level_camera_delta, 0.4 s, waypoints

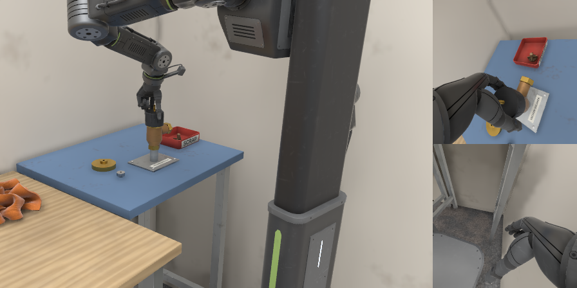R 289 767 1393, -21 93 -30, -57 13 81, 81, tips 13 -10 103, 18 89 104, 3 90 105, -11 90 102, -24 88 86. L -170 423 1406, 13 96 -24, 45 -27 -85, 66, tips 13 0 105, 20 -79 105, 5 -79 105, -8 -34 55, -18 -33 50. Base. Camera 1402, 2 34 94, 100 -6 0

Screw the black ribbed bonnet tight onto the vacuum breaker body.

R500500500500500500500 L499500500500364501501t500500500i500500500m500500500r500500500l500500500 B500500500
